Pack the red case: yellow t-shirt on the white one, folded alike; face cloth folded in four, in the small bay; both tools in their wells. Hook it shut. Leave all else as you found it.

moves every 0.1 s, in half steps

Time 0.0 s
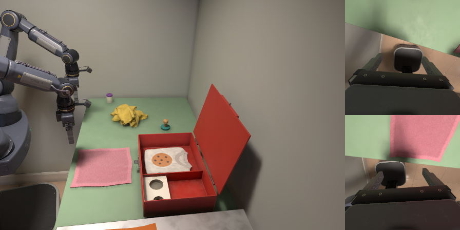C531 R397671474500600500537500407110e347571430 L375667558500600500537500407110e306572569

R497498500 L497498500
B505501496
B516502487
B531503476
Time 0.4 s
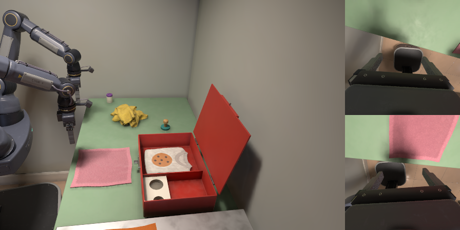C531 R399671473500600500534500406110e349571430 L379667557500600500534500406110e310572570

R504502501 L504502501 B545504466
B553505460
B555506458
B552505460
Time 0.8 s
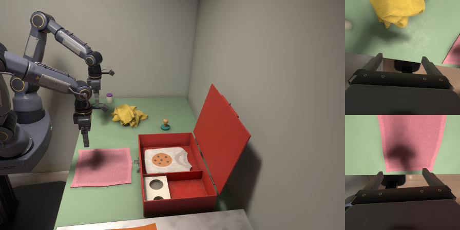C531 R416671470500600500525500403110e361571433 L405667556500600500524500403110e338572576

B544504466
B531503476
B516502487
hold
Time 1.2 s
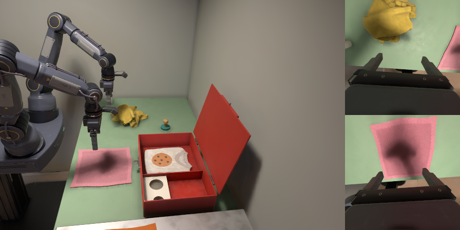C531 R427671467500600500517500401110e369571434 L422667553500600500517500401110e357572578

hold
hold
hold
hold
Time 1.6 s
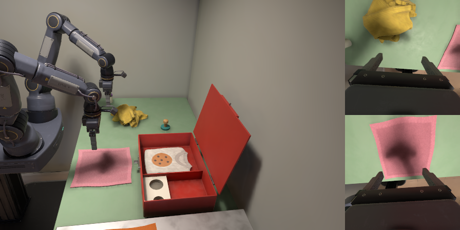C531 R427671467500600500517500401110e369571434 L422667553500600500517500401110e357572578

hold
hold
R523470491501500496500 L504472511500500497500
R550442482501500493500 L509444521
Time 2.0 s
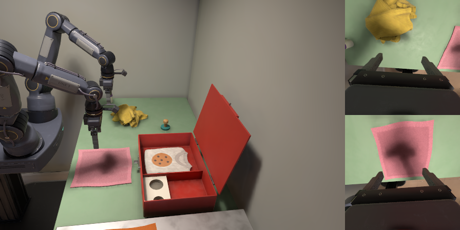C531 R430667466502600500517500401110e368571434 L423663555501600500517500401110e356572578

R561430478501500493500 L510432525501500496500
R562432477501500493500 L512434526501500496500
R561434478502500491500 L512434526501500496500
R558434478502500491500 L510434525501500496500
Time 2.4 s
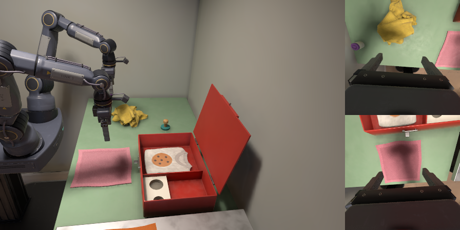C531 R442654461507600501517500402110e369571433 L425651560503600500517500401110e350570580

R561432478501500493500 L510434525501500496500
R561432478499500492500 L510434525
R561430478501502490500 L512434526501500496500
R559432477502502491500 L510434525501500496500
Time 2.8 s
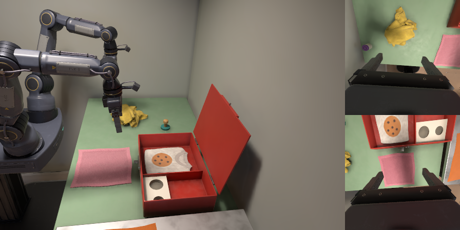C531 R457638456513599502517500401110e373572434 L428635566507600501517500401110e348570581

R559432477502500491500 L510436525501500496500
R559434480501500490500 L510436525501500496500
R559432480499500492500 L509434526501500496500
R555436481501500493500 L509438523
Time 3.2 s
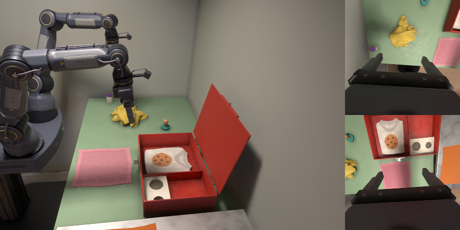C531 R469625452518598503517500401110e381575436 L430622570510600501517500401110e347570581

R534458487 L505460515501500498500
R510486495500500497500
hold
hold
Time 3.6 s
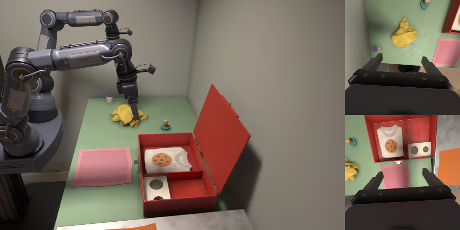C531 R473620450520598503517500401110e385577437 L431617572510599502517500401110e348570581

R499500502
L500500500
R493508515500492500500 L500510500
R485522540501478498500 L503528500499500502500
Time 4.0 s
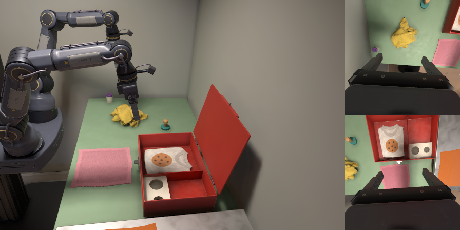C531 R473622452520598504521500402110e385576437 L432619572510599502517500401110e348570581

R478532560501468498500 L504542498
R475536566501464498500 L505548497500500503500
R477536564501464498500 L504546498500500503500
R476536561501464498500 L504546498500500503500
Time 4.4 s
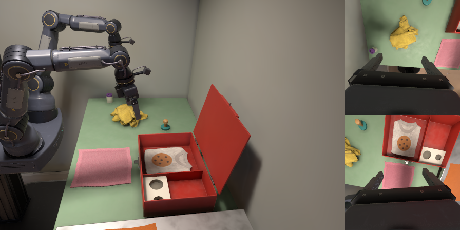C531 R468630466519598510546500411110e382575437 L433630572508600502517500401110e351571581

R476536561501464498500 L505546497
R475536563501464498500 L507546498499500502500
R475536563503464500500 L507544498497500503500
R475538566503464500500 L505546497499500504500
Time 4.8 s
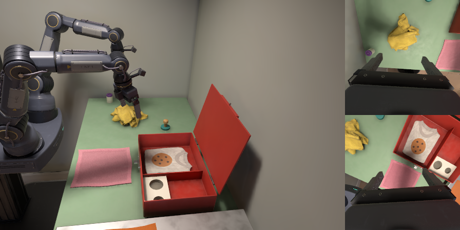C531 R464638480516597517568501427110e382575438 L435640571505600501517500401110e354572581

R476538561501464498500 L504546498
R475536563501464498500 L504546498500500503500
R476534561501466498500 L505544497
R475536563501464498500 L507546495499500502500
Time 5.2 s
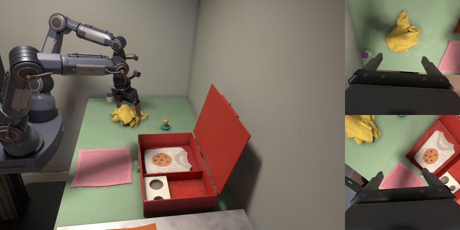C531 R459646494512597521585501448110e385576440 L437650570503600501517500401110e359573581

R476538561501464498500 L505546497499500502500
R474536562501464498500 L504544498500500503500
R474536562501464498500 L505544497500500503500
R475536563501464498500 L505546497500500503500
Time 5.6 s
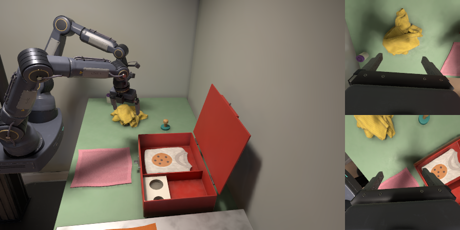C531 R454653505508597524595500470110e390579443 L438659570501600500517500401110e364575580

R480530548501472498500 L504536498
R489512522 L501516498499500502500
R496500505
R498498499502500501500
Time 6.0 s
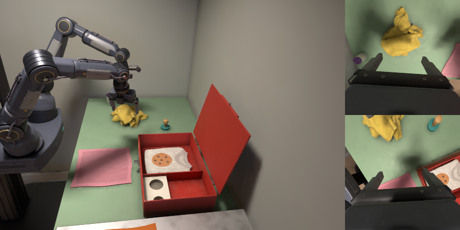C531 R452657512505597525598499482110e393580445 L439664570500600500517500401110e366577580

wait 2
L497498500
hold
R496496499 L496496499
hold
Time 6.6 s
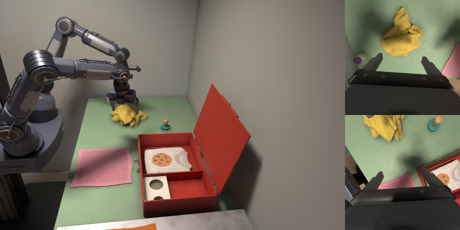C531 R452657512505596526598500482110e394580445 L439664570500600500517500401110e366577580

L497498500
hold
hold
R495496485504500498500 L502502494504486495493
R492492472507500498500 L508506488506472492486
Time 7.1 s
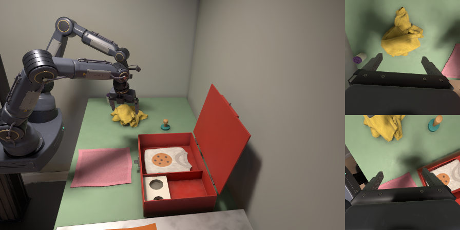C531 R452657511505596527598500482110e393580444 L439664570501600501521501402110e366577580

R490490465510498498500 L509506487505468491500
R490492468513498498500 L510506488505468491478
R489492467513498498500 L509506489505466491500
R489490467511498499500 L509506487505468491494
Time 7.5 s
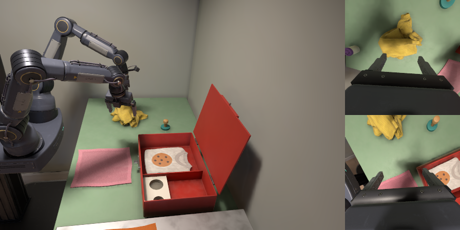C531 R450656505506594534599500483110e387578436 L441666567506600505541502409088e367576576

R488490468511498499500 L509506489506468492500
R490492468511500499500 L509506489506466492492
R489492467510500498500 L509506489506466490500
R489490467510498498500 L509508489506468490493
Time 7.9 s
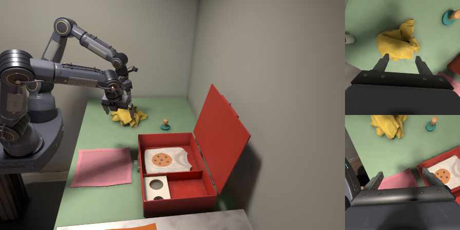C531 R448654497507590542599500484110e381577431 L444667564510599513565503424074e368575571

R489490467513498498500 L508506488505468491500
R490492468513498498500 L509506489506468492493
R490492468510498498500 L509506489506466492500
R489490470510500498500 L508508488506468492496
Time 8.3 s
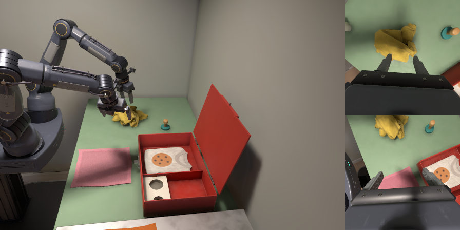C531 R446652490508587549599500485110e375576426 L446669562512597519580502440060e371576565

R489490472511500499500 L508512488512470492500
R491492477511500499500 L509516487516470493495
R493494478510502498500 L511520483520470496500
R494494479510502498500 L511520483520470496496
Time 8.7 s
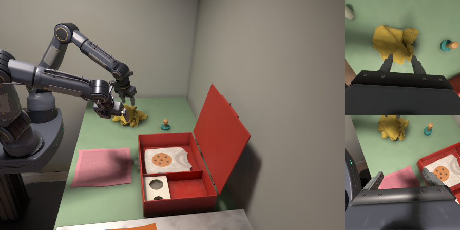C531 R444651484509582557599500485110e370575424 L449673559511594533593503463051e376579554

R494494479510502498500 L510520485520470496500
R494492479508502499500 L509520487520470496496
R493492481508500499500 L509518484520470496500
R491494479510500498500 L509518484518470497496
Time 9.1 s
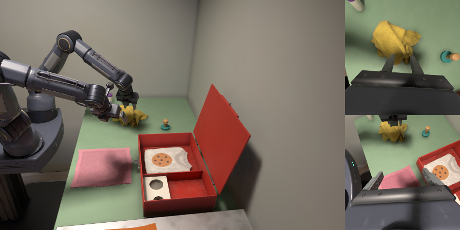C531 R444649479511578562599500484110e367574423 L451677555504587548599503486043e383586541

R493494478510502498500 L509520484518470497500
R494492479510502498500 L509520484520470496495
R494492479510502498500 L509520484520470496500
R493494481510502498500 L506518484518472497500
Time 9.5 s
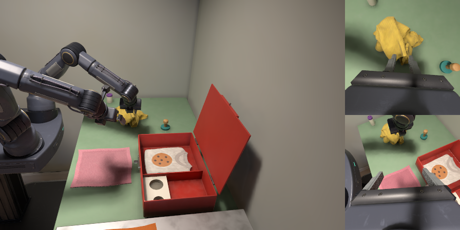C531 R443648474513572568598499482110e364574422 L454682551493579560600501509034e390597530

R493496489 L502510491510482498500
L498502499504494498500
L497498503
hold
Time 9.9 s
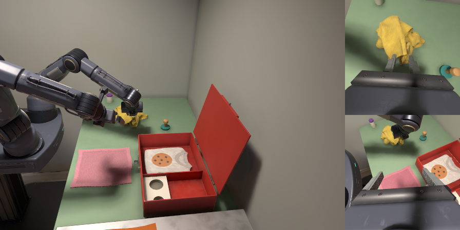C531 R442648473513571570598499482110e363574422 L454683550489576564599500517034e392602527

hold
hold
L500498503
hold
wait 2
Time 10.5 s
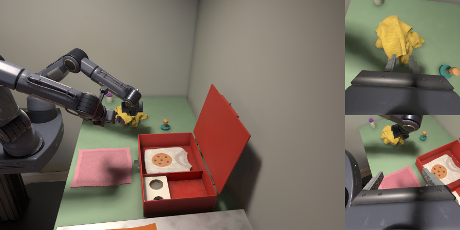C531 R442648473513571569598499482110e363574422 L454683550489576564599500517034e392602527

L494514513
L492528525
L492534530
L492532530
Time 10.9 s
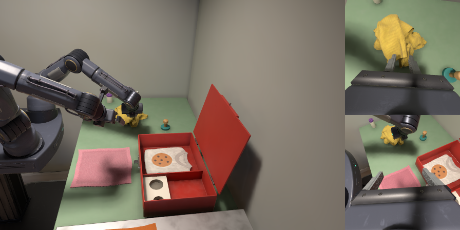C531 R442648473513571569598499482110e363574422 L453687553489576564599500517034e393603528

L492532530
L492530528
L494520519
hold
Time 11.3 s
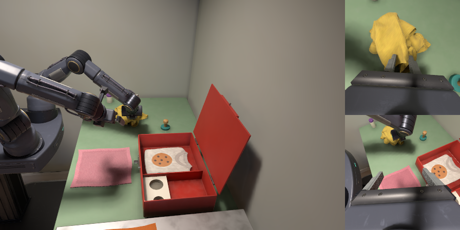C531 R442648473513571569598499482110e363574422 L452694559489576564599500517034e395604530

hold
L498498499500500500490
L500498500500500500490
L499498502500500500490
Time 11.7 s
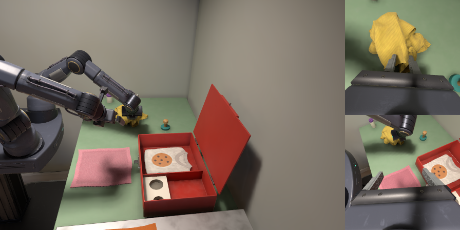C531 R442648473513571569598499482110e363574422 L453694559489576564599500517034e395604530

hold
hold
hold
L497498500498500499493
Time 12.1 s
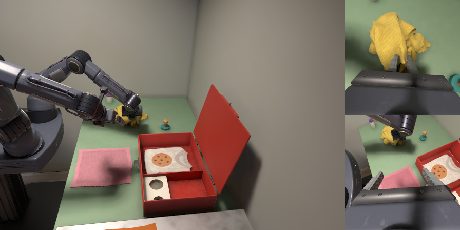C531 R442648473513571569598499482110e363574422 L452694559489576564599500517018e395604530

hold
hold
L499500502
L499500502500500500492
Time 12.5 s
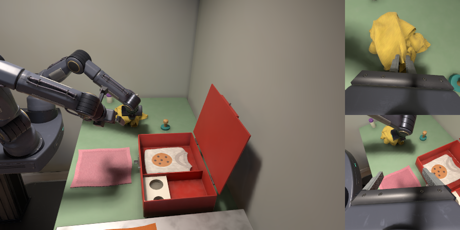C531 R442648473513571569598499482110e363574422 L452694559490577563599500517017e395604530

hold
hold
hold
L499498502500500500495
hold
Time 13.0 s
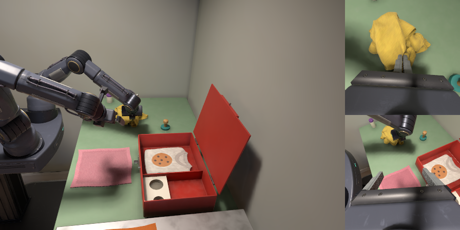C531 R442648473513571569598499482110e363574422 L453694559489576564599500517003e395604530

hold
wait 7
L494474500493500499500
L491450498484500497500e479452534
L490438494480500496500e472444542
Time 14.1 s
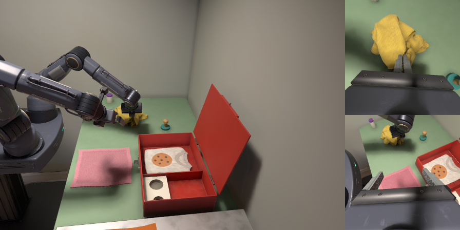C531 R442648473513571570598499482110e363574422 L452689559490580559599500517003e392599533

L490436497481500497500
L488426498479500497500
L487416500475500495500
L486412501474500496500
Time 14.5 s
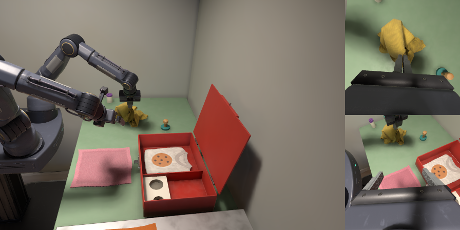C531 R442648473513571570598499482110e363574422 L450673558493589545599499516003e384587543

L486410501474500496500
L486410501474498496500
L487414500477498496500
L492448501486500498500
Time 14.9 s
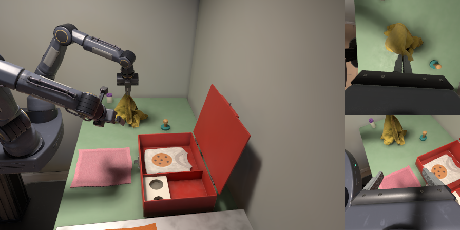C531 R442648473513571569598499482110e363574422 L447654558495596528599500517003e375578553

L496480502
hold
hold
R496498502
